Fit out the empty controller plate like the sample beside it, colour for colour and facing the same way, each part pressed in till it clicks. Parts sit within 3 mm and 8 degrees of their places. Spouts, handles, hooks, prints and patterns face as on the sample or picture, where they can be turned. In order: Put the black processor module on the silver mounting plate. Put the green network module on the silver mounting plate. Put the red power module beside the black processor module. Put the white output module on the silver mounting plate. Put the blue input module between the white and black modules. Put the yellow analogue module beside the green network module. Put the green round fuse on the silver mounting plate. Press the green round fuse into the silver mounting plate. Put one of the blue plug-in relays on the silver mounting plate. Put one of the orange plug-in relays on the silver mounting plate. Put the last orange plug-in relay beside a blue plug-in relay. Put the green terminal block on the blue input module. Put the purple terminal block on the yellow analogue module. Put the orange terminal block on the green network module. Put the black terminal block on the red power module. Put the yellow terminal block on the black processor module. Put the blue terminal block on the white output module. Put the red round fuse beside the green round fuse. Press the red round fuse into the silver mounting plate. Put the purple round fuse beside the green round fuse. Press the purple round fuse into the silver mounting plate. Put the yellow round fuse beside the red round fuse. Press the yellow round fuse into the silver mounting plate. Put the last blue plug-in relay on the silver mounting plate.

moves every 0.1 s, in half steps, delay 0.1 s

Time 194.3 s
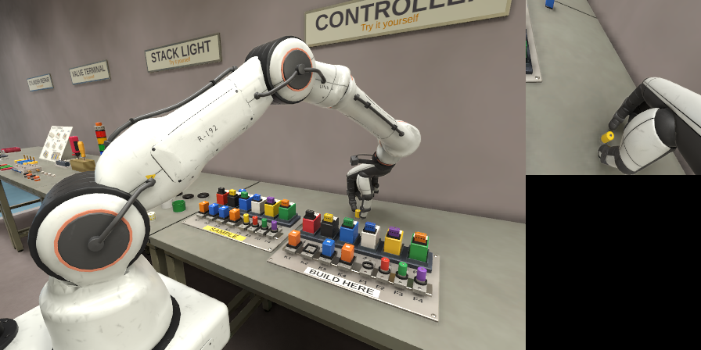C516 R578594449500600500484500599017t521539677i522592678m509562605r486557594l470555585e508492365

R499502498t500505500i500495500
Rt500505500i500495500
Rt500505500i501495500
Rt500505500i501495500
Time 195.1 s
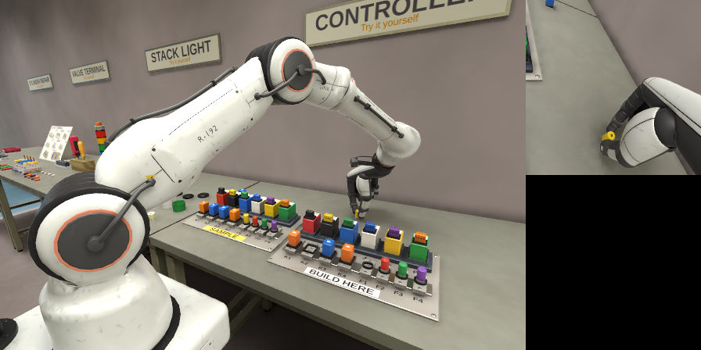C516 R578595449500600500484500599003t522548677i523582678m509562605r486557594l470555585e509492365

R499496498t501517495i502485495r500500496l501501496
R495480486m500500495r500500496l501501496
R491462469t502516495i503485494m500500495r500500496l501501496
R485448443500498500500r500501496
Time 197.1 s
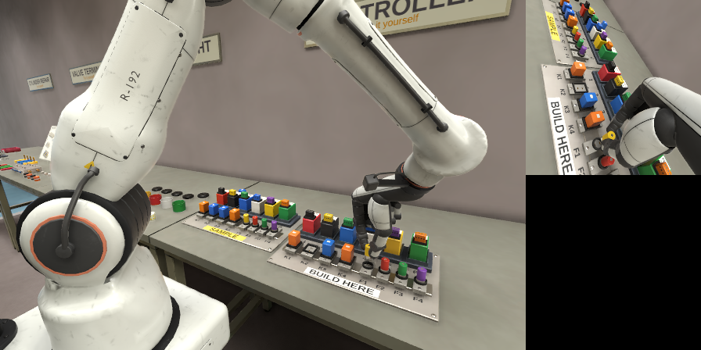C516 R558586378500600503481498598002t521549677i523581678m509564589r485561580l469559572e488461331

hold
hold
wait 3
R498498501
hold
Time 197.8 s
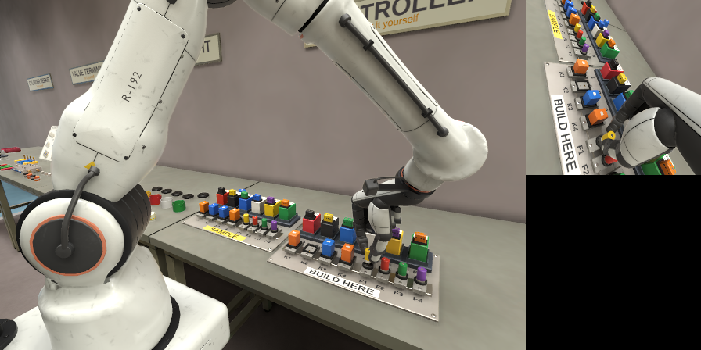C516 R558587377500600502481498598002t521549677i523581678m509564589r485561580l469559572e488462331

hold
hold
R499504498
R499510498501498502500
R500512498
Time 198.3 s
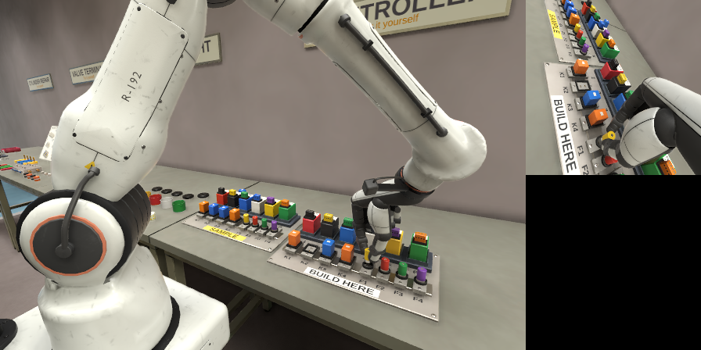C516 R558588377500600502480498598002t521549677i523581678m509564589r485561580l469559572e489462331

R500510498
R498508500
R498508500
R498506500
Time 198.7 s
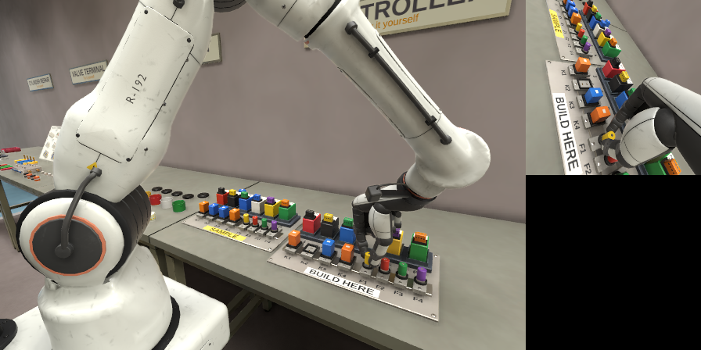C516 R558590377499600502480497598002t521549677i523581678m509564589r485561580l469559572e491463331

hold
hold
R498502500t502508498i501492498
R498500500t500499500i500499500
R498500500i500501500
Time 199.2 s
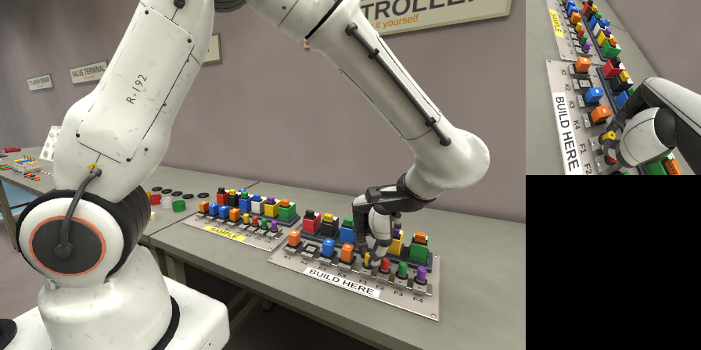C516 R558590377499600502480497598002t521549677i523582678m509564589r485561580l469559572e491463331

R498500500t500499500i500501500
R498498500t500499500i500502500
Rt500497500i499503500
Rt501491499i499510499m500499506r500497504l501498504
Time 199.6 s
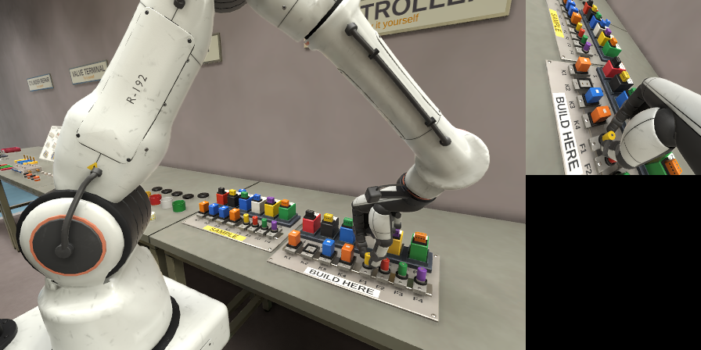C516 R558590377499600502480497598005t521547677i523583678m509564589r485561580l469559572e491463331

R498496500t501487500i499514500r501496505l500498504
R498480500t500488500i499514500m499498510r500500507l501497508
R499466498m499500506r500499505l501499505
R502468490m499502505l501500504
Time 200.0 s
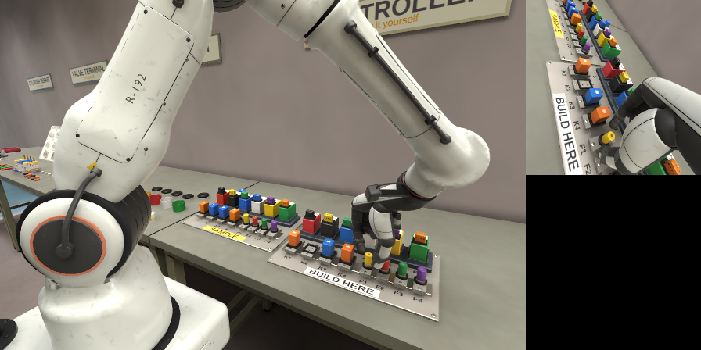C516 R558587377499600502480497598026t521533677i521599678m509562598r486559586l469556579e489462331

R505480479498500500500m500500503r500500503l501500502
R509490469m500500503r500500503l500500502
R511496464498500500500m500500503r500500503l500500503
R509504469m500500503r500500503
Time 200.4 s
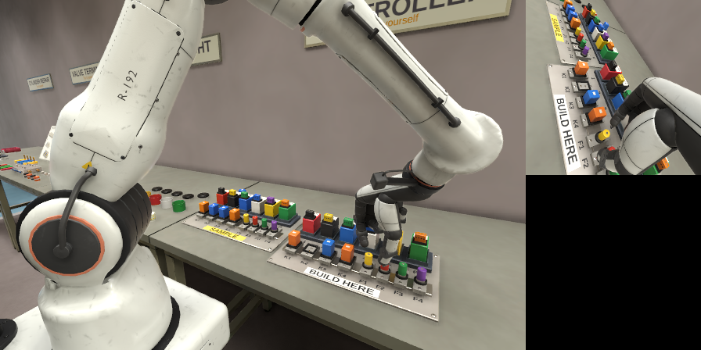C516 R560583371499600502480498598029t521532677i521602678m509562602r486558591l469556582e488461329

R504506482498500500500r500500503l501499502
R498516491m500500502
R495526497i500499500m500500501
R495536497496500499500
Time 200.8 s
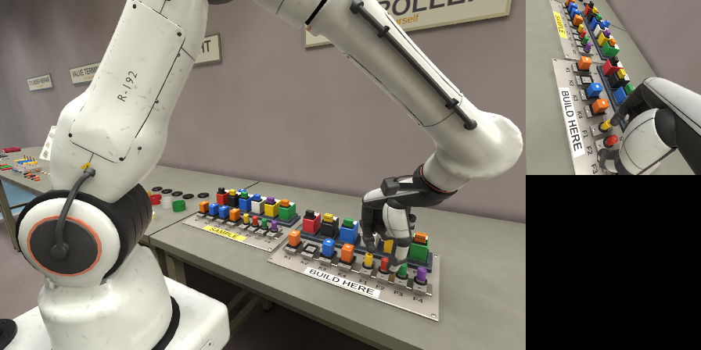C516 R561585368500600502480498598029t521532677i521602678m509562605r486557594l470555585e489462328

R493544494
R494546490
R496542489
R497520495
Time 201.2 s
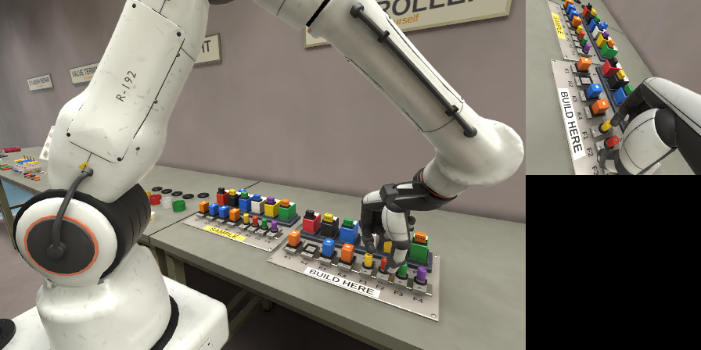C516 R560585368500600505481495598029t521532677i521602677m509562605r486557594l470555585e490462328

R500498502
R493480513i501497501
R483464527492496498500
R467456554497492497500i500499500
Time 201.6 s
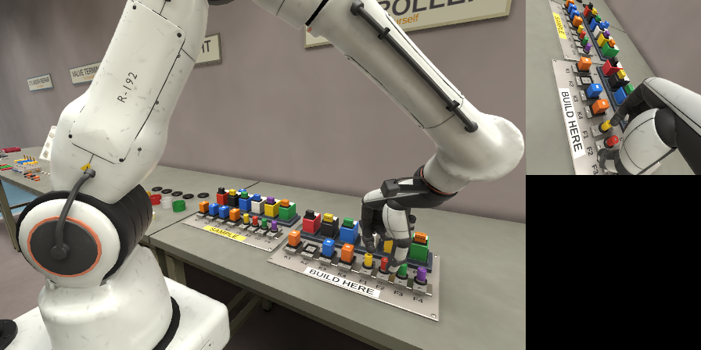C516 R560584369499600502480498598029t521532677i521602678m509562605r486557594l470555585e488462328

R453462577498490500500
R446468588498488500500
R444472589500488500500
R443476591502488500500
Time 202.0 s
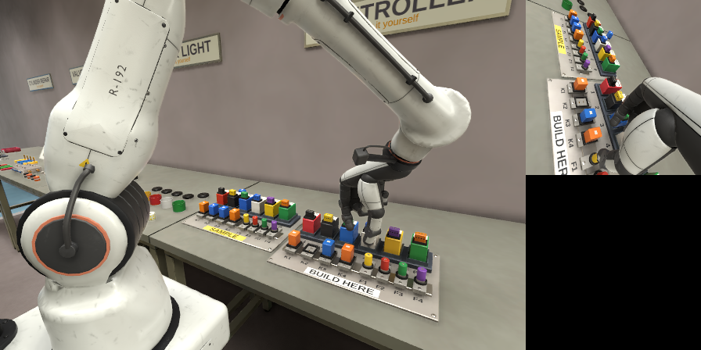C516 R550575386501600499472501596028t521532677i522601678m509562605r486557594l470555585e478457334

R443480591502488500500
R443488591502488500500
R443494593501488502500
R443498593503488503500
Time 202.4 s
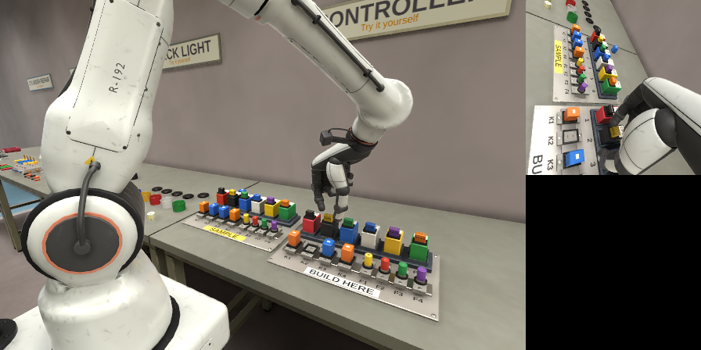C516 R539571403501600499464501593028t521532677i522601678m509562605r486557594l470555585e474456338

R443500593504488501500
R443500591504488501500
R443498591504488501500
R445498592504488501500
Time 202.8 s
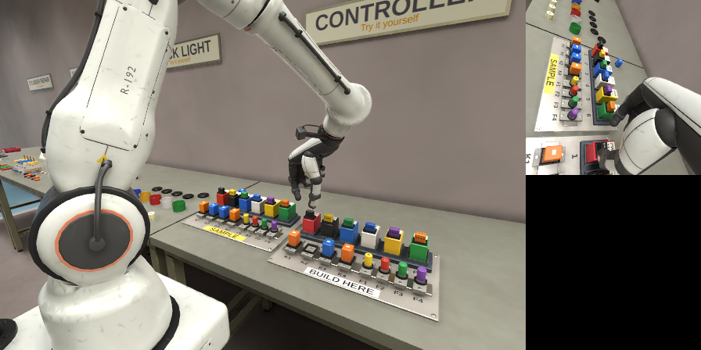C516 R527571424500600499456501590028t521532677i522601678m509562605r486557594l470555585e473457345

R445500592502488500500
R445500592502488500500
R443498591504488501500
R443498591504488501500
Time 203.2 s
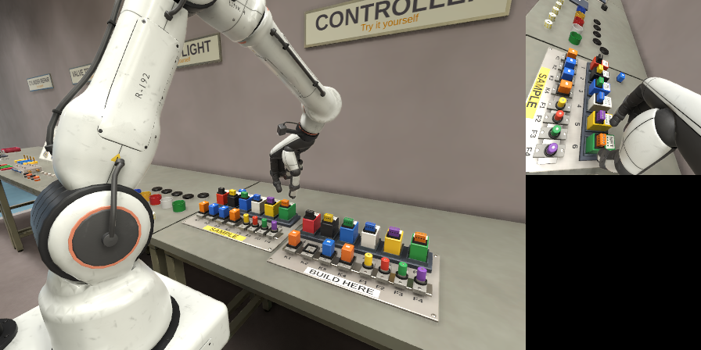C516 R515571444500600498447502585028t521532677i522601678m509562605r486557594l470555585e473460354

R445502592504488501500
R445508592504490501500
R446512590504490501500
R446518590504488501500
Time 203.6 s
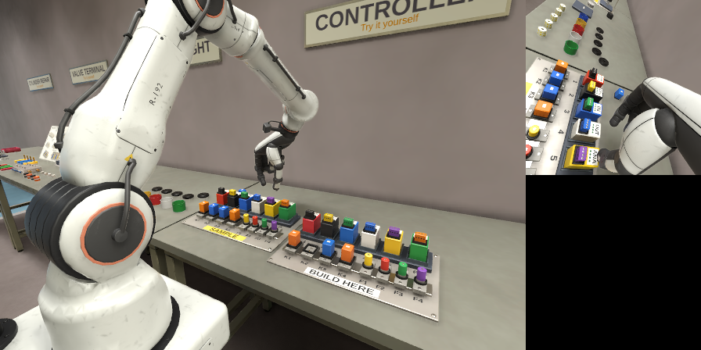C516 R503572465500600499440501580028t521532677i522601678m509562605r486557594l470555585e473465365

R446522590504488501500
R448526590504488501500
R448526590504488501500
R446528590504488501500
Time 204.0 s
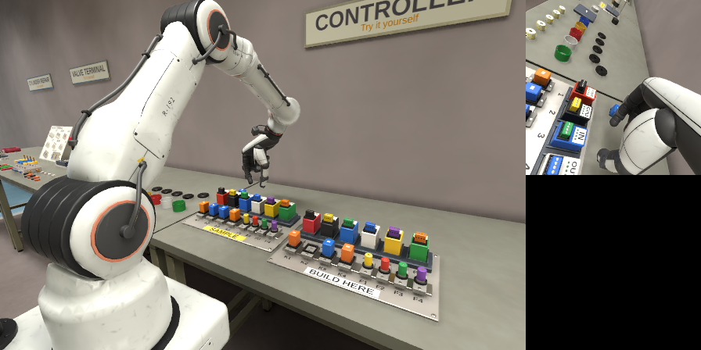C516 R491576485500600499433501574028t521532677i522601678m509562605r486557594l470555585e473475379

R448528586504490501500
R455528578504490501500
R464528563504492501500
R475526543
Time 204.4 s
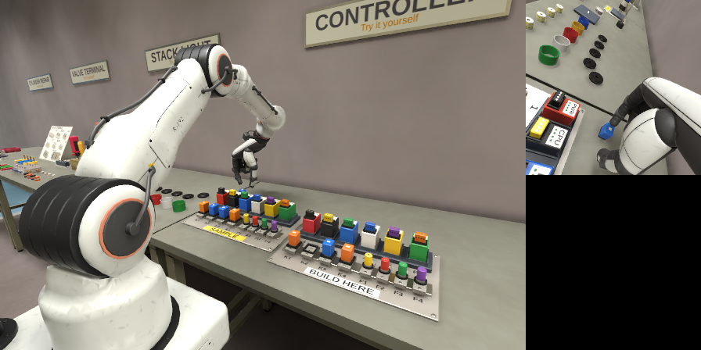C516 R480583503500600499427501568028t521532677i522601678m509562605r486557594l470555585e472489393

R487520521504498501500
R498510508
R502502500502500500500
hold
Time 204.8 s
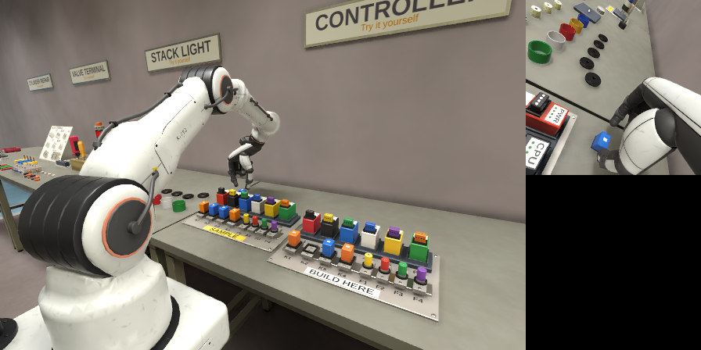C516 R476587510500600500425500566028t521532677i522601678m509562605r486557594l470555585e471497398

hold
hold
hold
R503498497
R505498497
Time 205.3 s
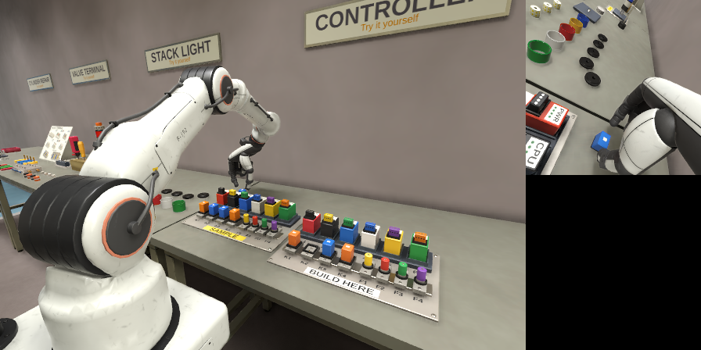C516 R476587510500600500425500566028t521532677i522601678m509562605r486557594l470555585e471497398

hold
hold
hold
R499512496t500505500i499494500
R499526496500498500500
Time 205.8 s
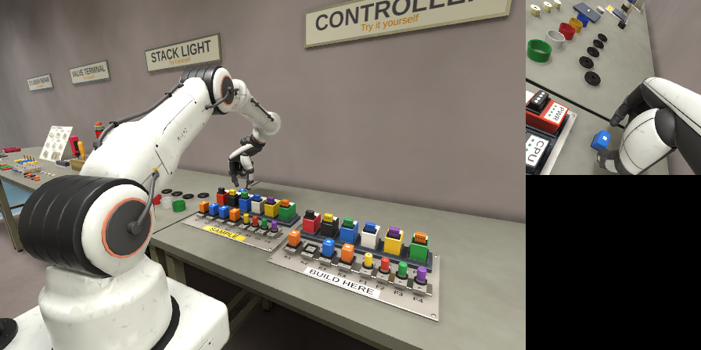C516 R476587510500600500425500566028t521532677i522601678m509562605r486557594l470555585e471497398

R499530496t500505500i500493500
R500524498t500504500i500493499
R500516498t500504500i500493499
R500508498t500504500i500494500
